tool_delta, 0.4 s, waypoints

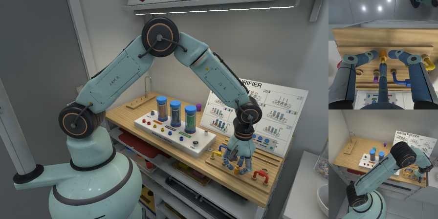R 253 545 508, 1 100 0, -32 1 95, 27, tips 0 -22 147, 19 11 146, -19 10 146. Base. Camera 591, -3 48 88, 100 5 0

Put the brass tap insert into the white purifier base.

R500500505500501501500t500502500i499499500m501499500 B500500500
